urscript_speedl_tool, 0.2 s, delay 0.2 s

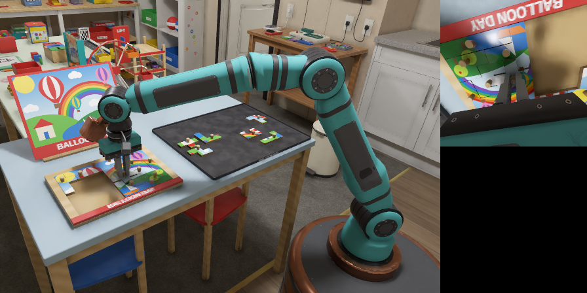R -259 606 852, 0 100 -1, -77 -1 -63, 11. Camera 1422, 3 50 86, 100 -6 0

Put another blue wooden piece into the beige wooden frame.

speedl(in_tool([-0.001, 0.002, 0.003, 0.00, 0.00, 0.00]), a=5)
rq_move(255)
